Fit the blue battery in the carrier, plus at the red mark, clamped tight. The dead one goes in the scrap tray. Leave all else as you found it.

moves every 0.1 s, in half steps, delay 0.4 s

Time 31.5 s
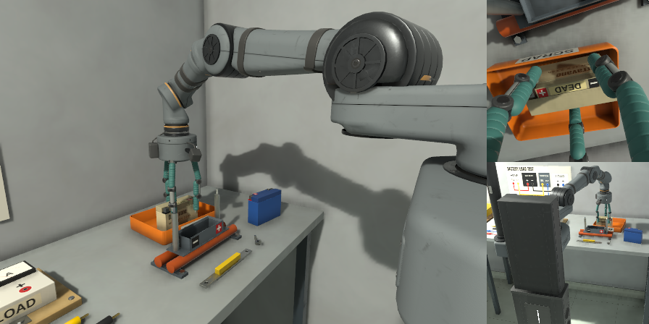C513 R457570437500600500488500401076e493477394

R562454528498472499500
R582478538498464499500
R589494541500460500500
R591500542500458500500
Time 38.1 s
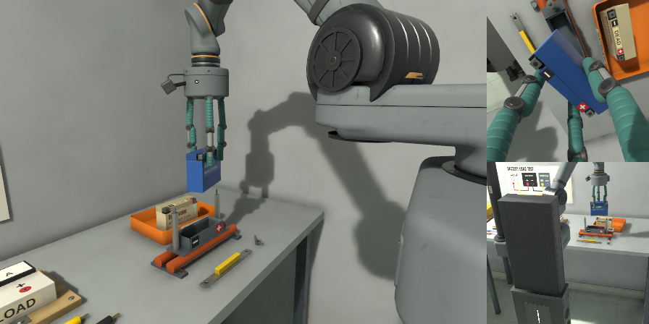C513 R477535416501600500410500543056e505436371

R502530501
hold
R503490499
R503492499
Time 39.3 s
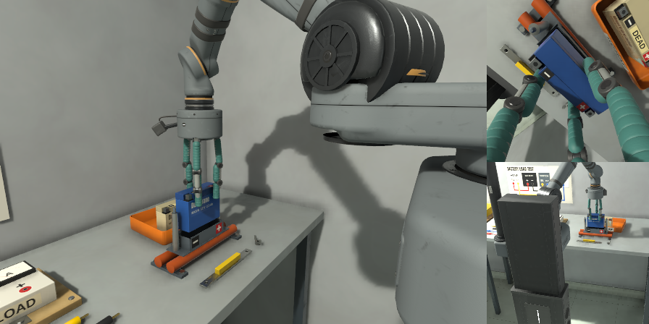C513 R475558413500600500416500554056e499446375

R501512498
R501508498
hold
R501500498
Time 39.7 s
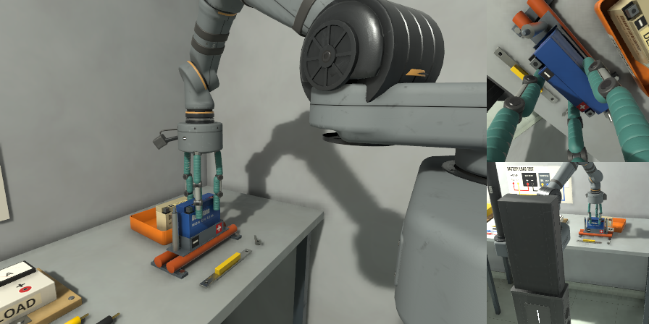C513 R475564413500600500416500554056e498450377

hold
hold
R503506499497500501514
hold
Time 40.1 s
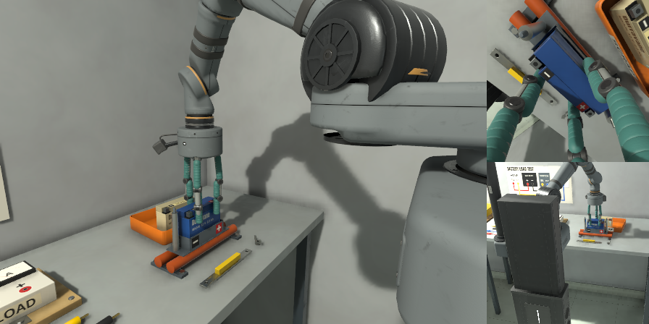C513 R475566413500600501416500554056e497451377

hold
hold
hold
hold
R498480499
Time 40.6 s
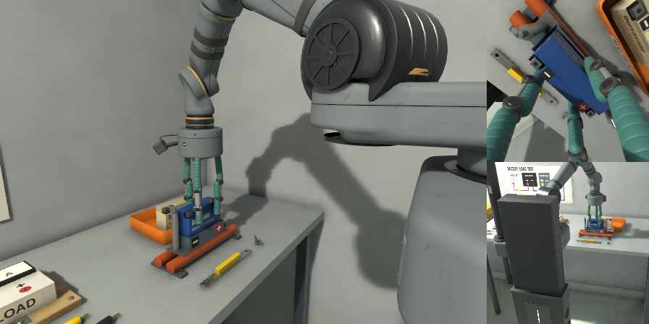C513 R476566413500600500416500554064e497451377

R500448500
R505430496500488500500
R510430489500466500500
R516448481500442500470
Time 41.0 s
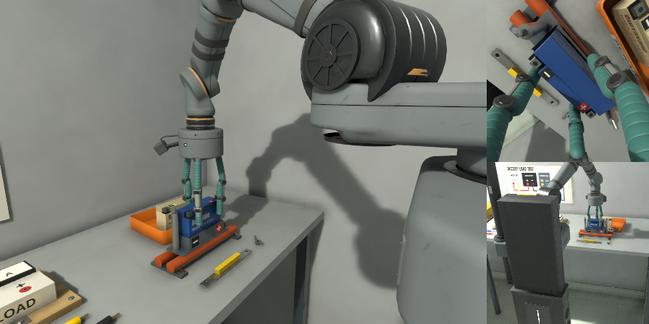C513 R476566413500600500416500554070e498450377

R523478473498418499500
R527498469498402499500
R527504469500400500500
R527502469500400500500
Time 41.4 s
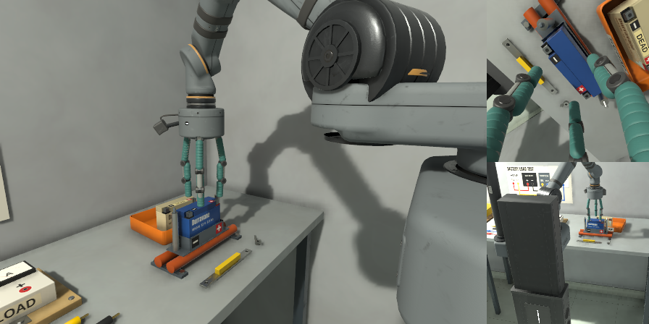C513 R477552412499600501408499538070e502440371

R527502469498400499500
R529502470498400499500
R529502470498400499500
R527518469500402500500
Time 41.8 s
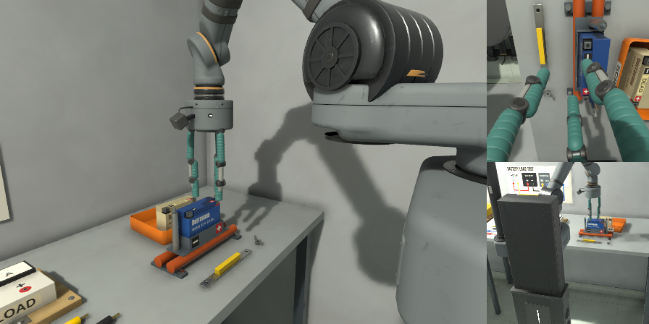C513 R483551405500600501406500467042e506435368

R526546471500410500500
R520572479498434499500
R509594491498466499500
R501598498
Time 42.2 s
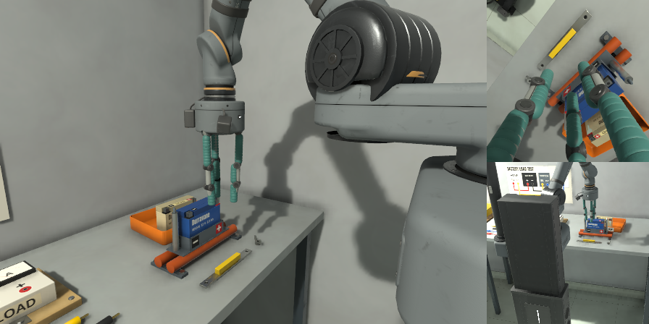C513 R489552398500600501455500411040e509432367

R500584500500498500500
R501552498
R500520500
R500504500
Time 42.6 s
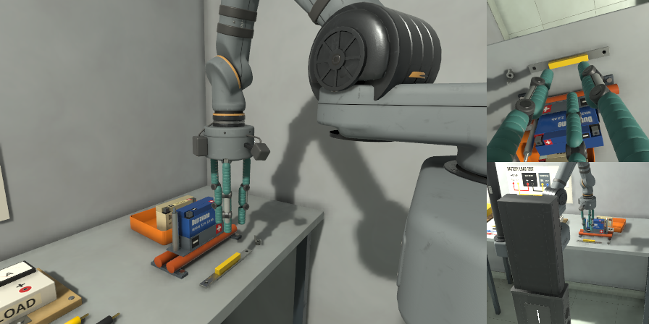C513 R492569394500600500495500400040e503442377

hold
hold
R499510502
R501522503500502500500
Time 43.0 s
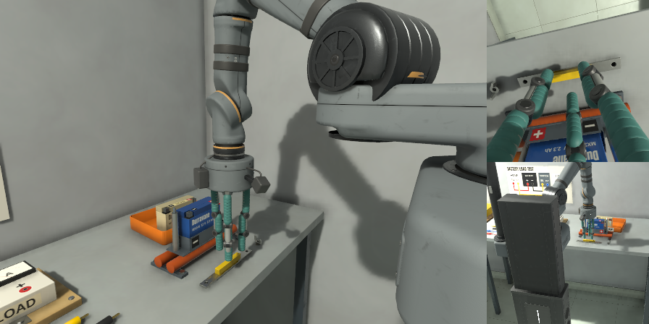C513 R492579394500600500496500400040e500448381

R502530501
R500532500
R500524500
R500514500
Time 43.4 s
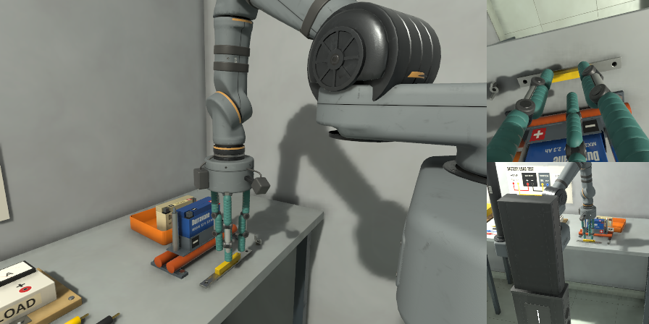C513 R492580394500600500495500400040e499450383

hold
hold
R500500500
R500500500500500500460
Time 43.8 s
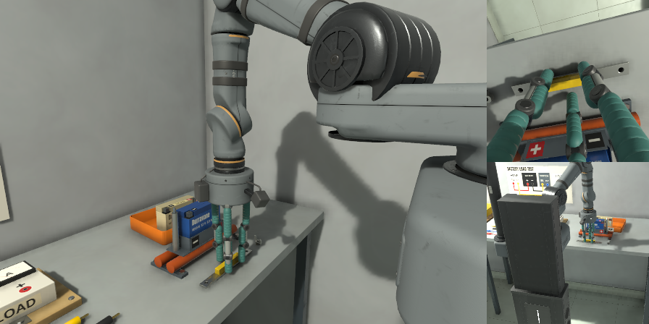C513 R492586395500600500495500400040e498455385

hold
hold
hold
hold
hold
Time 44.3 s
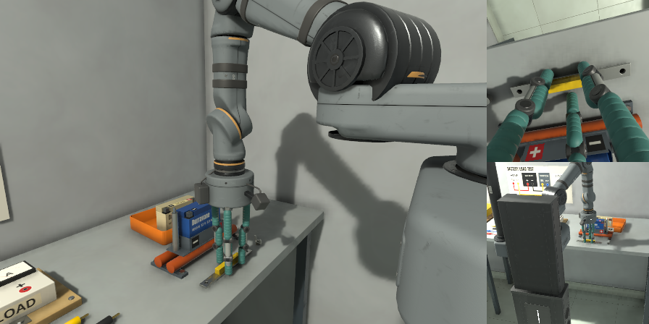C513 R492587395500600500494500400038e498455385

hold
hold
hold
hold
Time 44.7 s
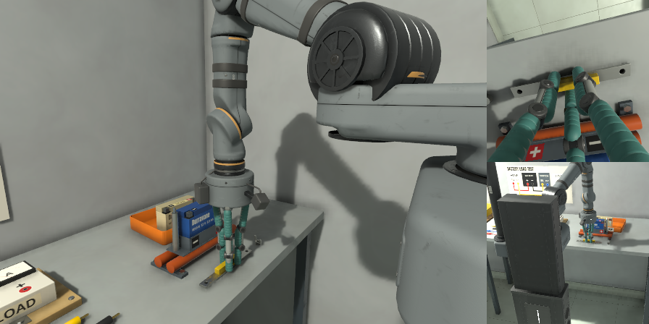C513 R492587394500600500494500400021e498455385

R500470500
R500436500
R501410498
R500398500
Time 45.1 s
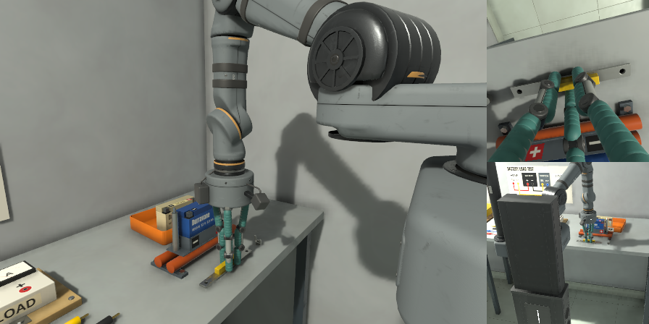C513 R492587394500600500494500400020e498455385

R496394503
R491396509
R472412528
R452434549
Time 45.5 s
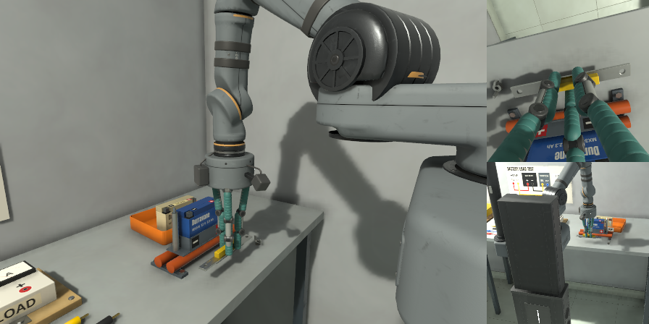C513 R492571394500600500494500400020e504440376

R435466570
R429494576
R440518564
R456528545
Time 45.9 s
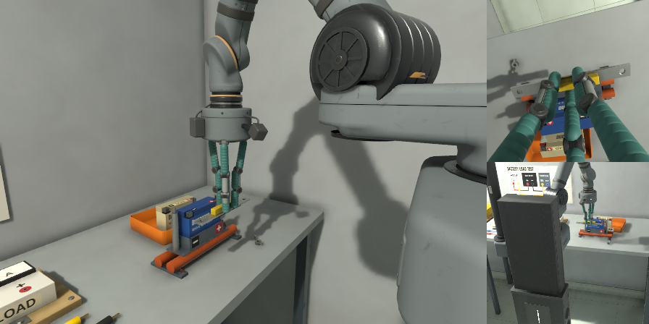C513 R488550399500600500494500400020e509432368

R478518525
R493506510
hold
hold
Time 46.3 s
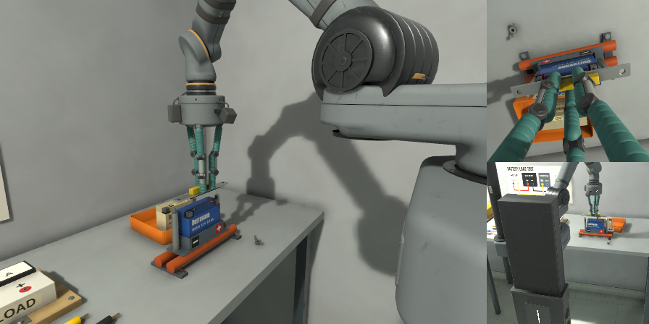C513 R475550413501600499494499400020e502441377

R501506498500498500500
R503514499
R503516499
R500514500
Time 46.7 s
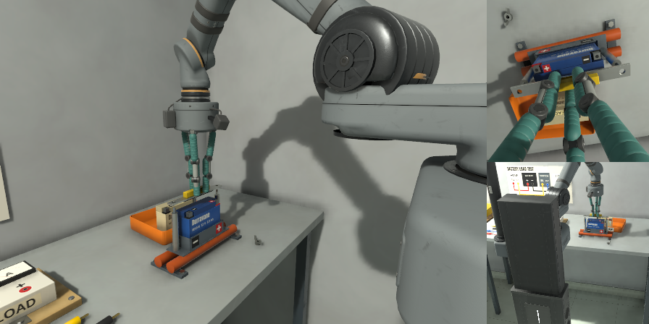C513 R473552415500600500494500400020e502442378

R500514500
R500514500
R500508500
hold
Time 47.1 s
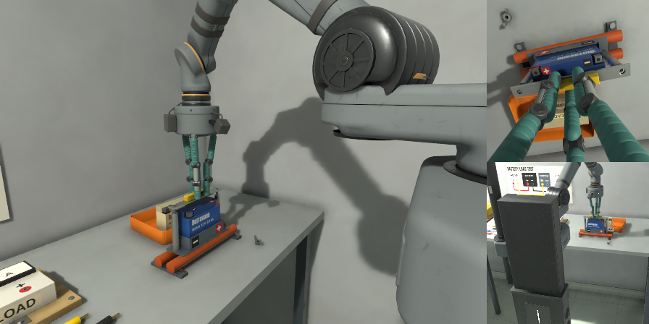C513 R474555415500600500495500400020e501443379

hold
R500502500500500500510
hold
hold
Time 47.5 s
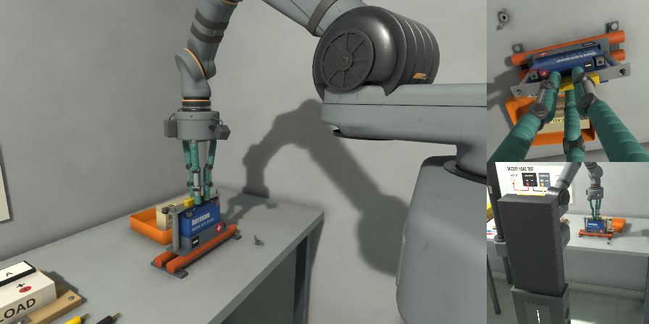C513 R474557415500600500495500400020e501444379

hold
hold
hold
R508486502
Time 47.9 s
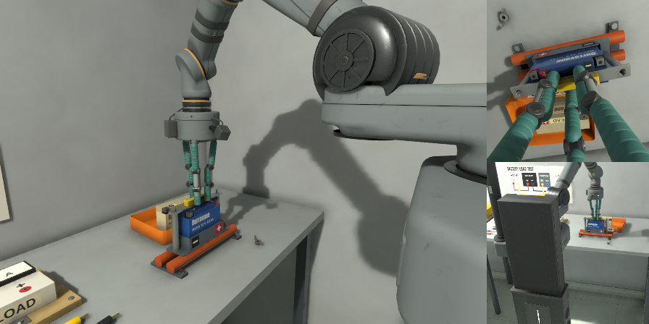C513 R473557415500600500495500400030e501444379

R518462505
R546458510
R581482517
R603502524
R608510526
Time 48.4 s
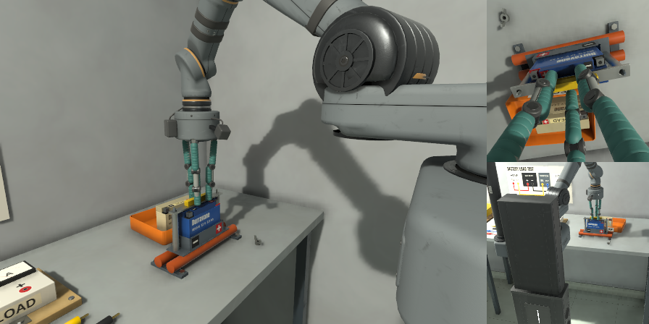C513 R475555415500600500495500400030e503442379

R599524522500502500500
R584552516
R557578511
R526598507
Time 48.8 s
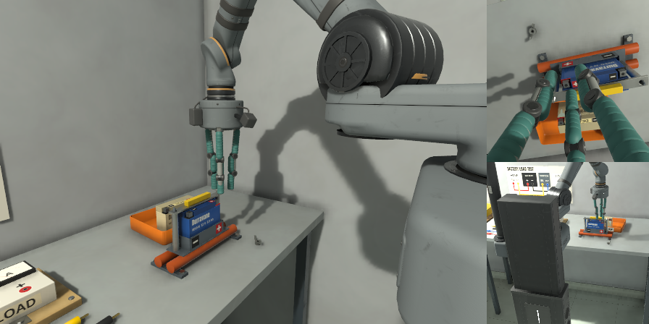C513 R493551419500600500495500400030e515437382

R505598503
R500582500
R498554499
R498524499
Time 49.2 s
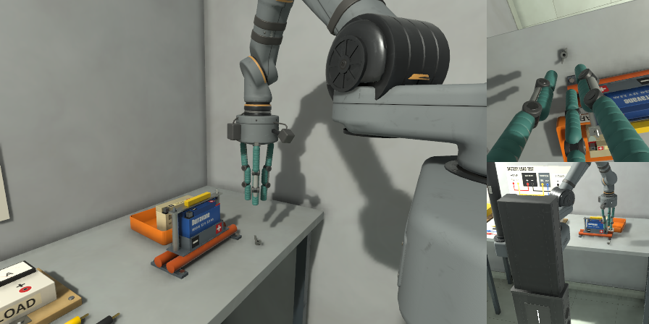C513 R509565422499600500494500400030e520444393

hold
hold
hold
R499526502
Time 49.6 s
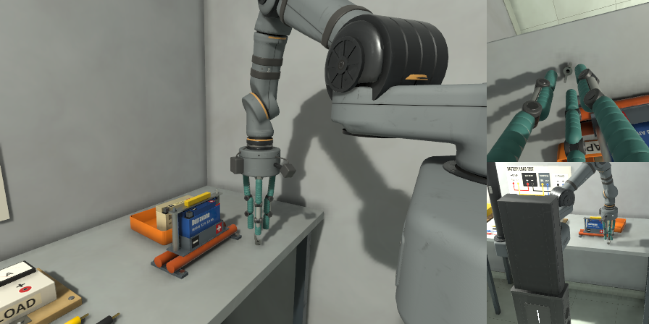C513 R509580422500600500494500400030e517453399

R499548502
R500540500
R500520500
hold
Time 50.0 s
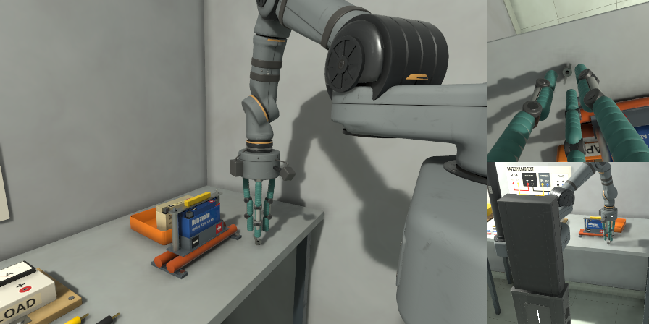C513 R509581422500600500494500400030e517455400

hold
hold
R499500502500500500470
hold
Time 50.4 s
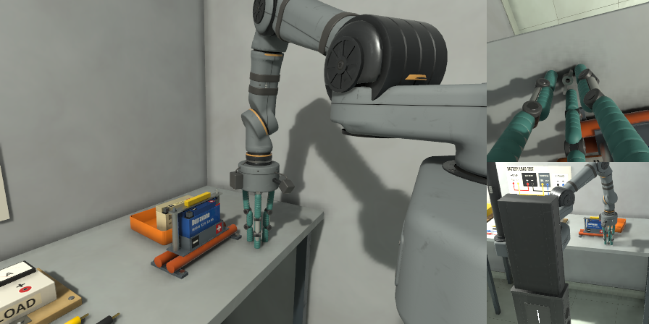C513 R509588422500600500494500400030e516460402

hold
hold
hold
hold
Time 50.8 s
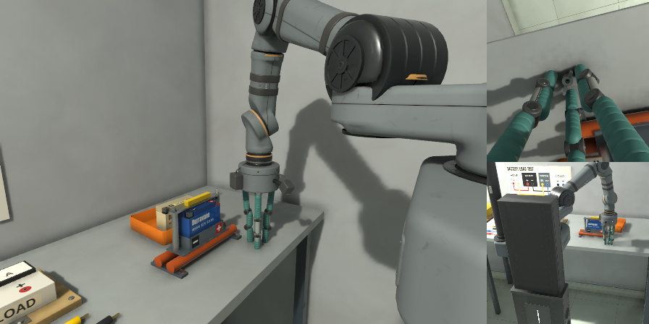C513 R509588422500600500494500400028e516460402

hold
hold
hold
hold
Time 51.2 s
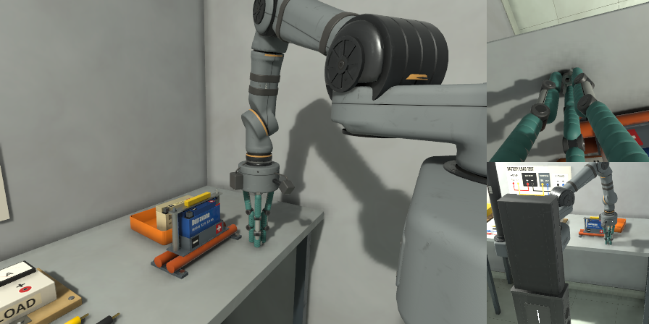C513 R509588422500600500494500400016e516460402

R500470500
R500436500
R499410497
R499398497
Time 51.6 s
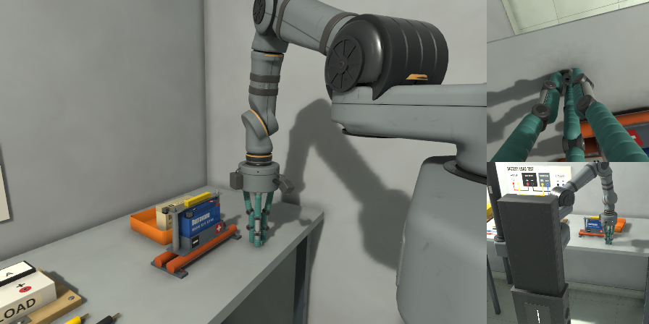C513 R509588422500600500494500400015e516460402

R497394501
R492396503
R468406510
R442424517
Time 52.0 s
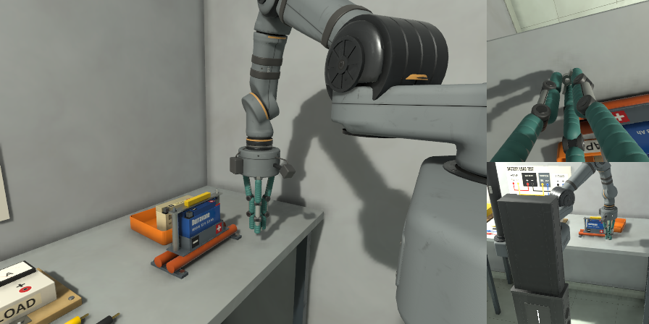C513 R509573422499600501494501400015e519445394

R415456526
R403484531
R411500528
R430502522
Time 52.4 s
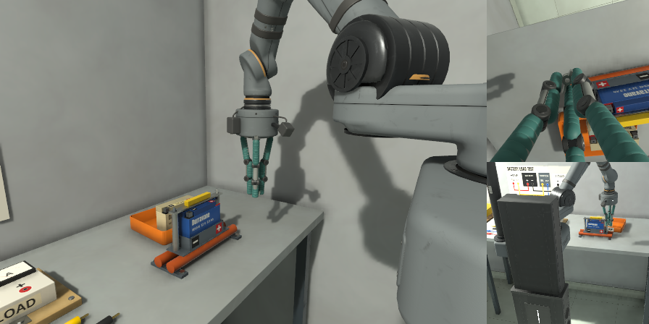C513 R504551424500600501494501400015e520436384

R462500512
R487500503
hold
hold
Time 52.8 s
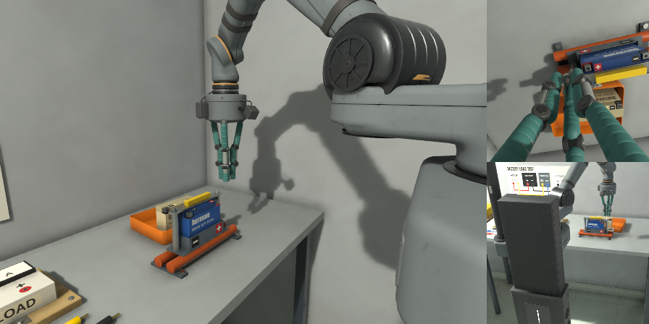C513 R485548430501600500494500400015e510444387

R501514503496500495500
R501528503493500492500
R501532503
R499524502
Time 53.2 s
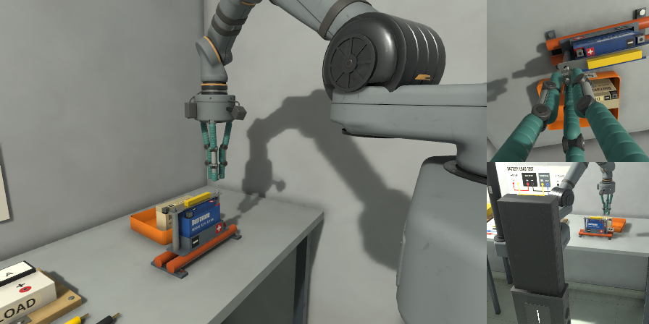C513 R482548431500600500494500400015e509444387

R501516498
R501512498
R500512500
R499510502
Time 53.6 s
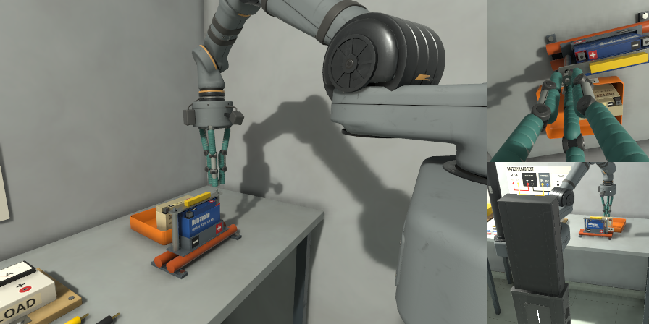C513 R482553431504600497494497400015e507450391

hold
hold
R499504502500500500510
hold
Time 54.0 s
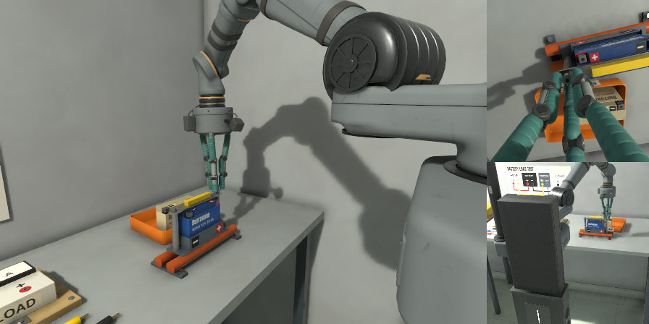C513 R482556431504600497494497400015e506451391

hold
hold
R503488499
R503466499
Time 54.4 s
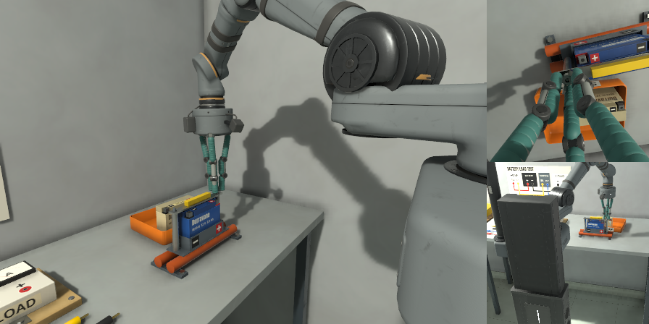C513 R482556431504600497494497400018e506451391

R508464502
R519482507503500504500
R526500511504500505475
R526504511504500505500
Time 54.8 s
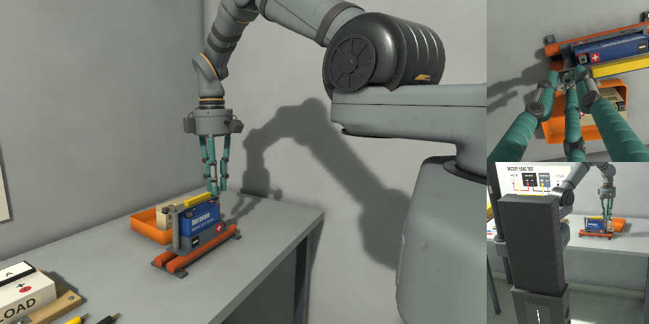C513 R482555431504600497494497400025e507449390

R517502506
hold
R500500500500500500500
hold
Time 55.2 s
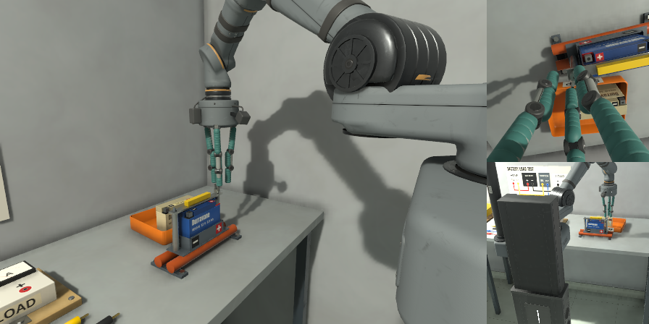C513 R487551433501600500494500400024e511446390

hold
hold
hold
R500512500
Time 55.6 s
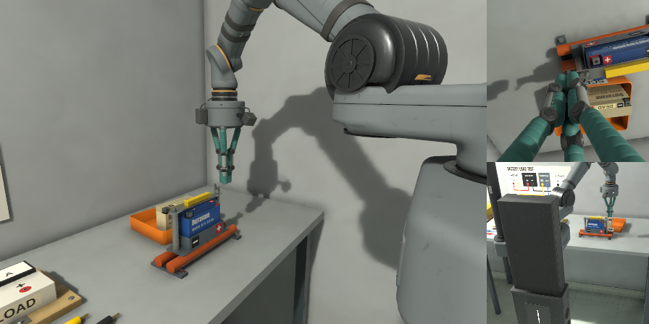C513 R488551433500600500494500400002e512445390

R500520496
R501514476
R500504457
R480498456
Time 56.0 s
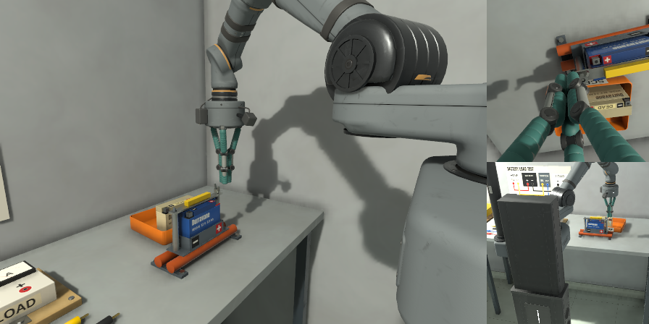C513 R488552433500600500494500400002e512446390

R459500470
R445502494
R447502520
R467500542
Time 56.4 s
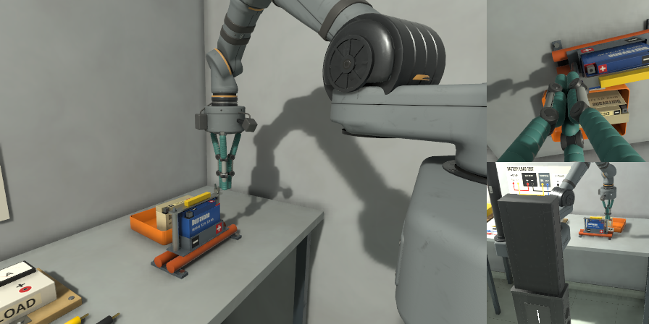C513 R488554427500600501494501400002e510443387

R492500554
R520500553
R542502540
R555500511
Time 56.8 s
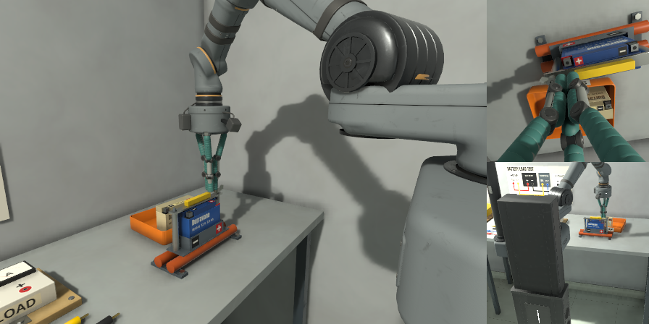C513 R477554427501600499494499400002e504449388

R552498482
R538498457
R513498444e496472464
R481500450
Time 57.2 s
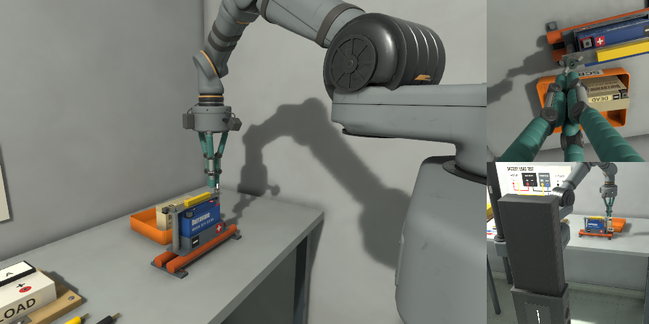C513 R482555437500600500494500400002e510450393

R458500465
R446502488
R445500514
R464500540
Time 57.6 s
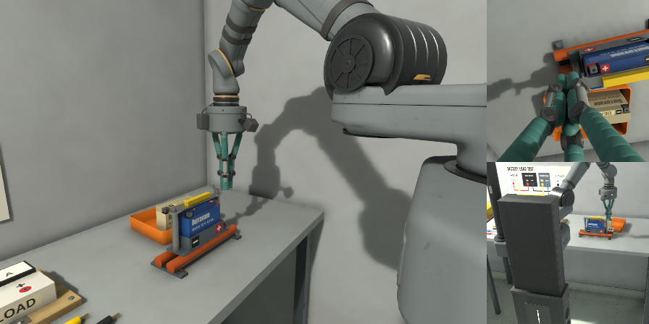C513 R488554428499600501494501400002e510444386

R488502554
R516500556
R541500543
R553500516
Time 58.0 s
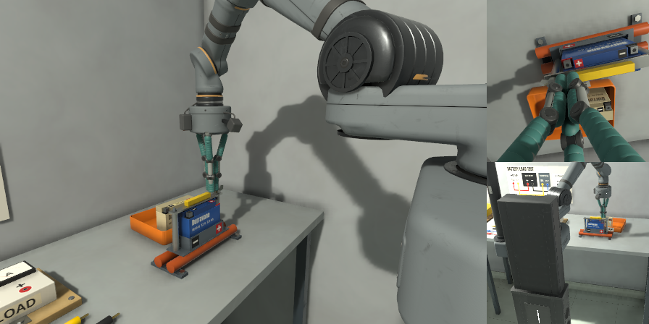C513 R478554427501600499494500400002e504449387

R552498486
R540498462
R517500446
R487500446
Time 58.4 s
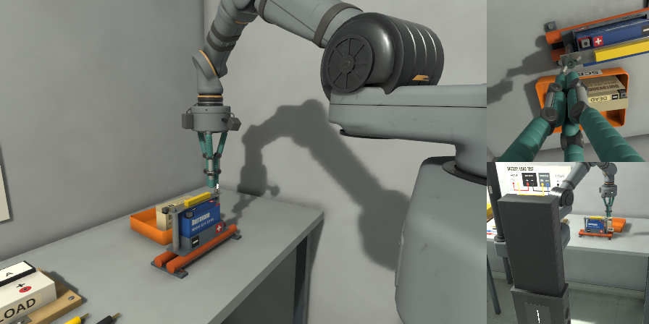C513 R482554437500600500494500400002e509450392

R465500459
R447500481
R442500508
R458502537
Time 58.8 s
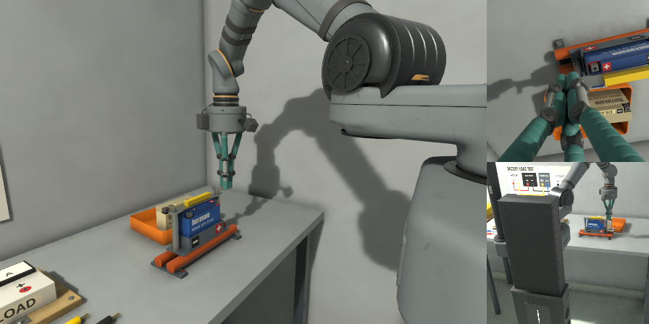C513 R488554429500600501494501400002e510444387

R484502553
R512500556
R537500546
R553498520
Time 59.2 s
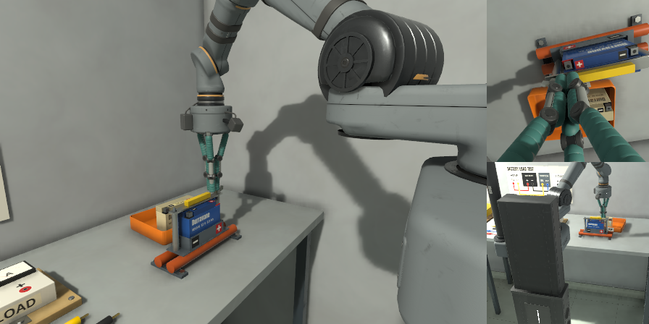C513 R478554426501600500494500400002e504449387

R554498492
R544500467
R525500448
R494500445
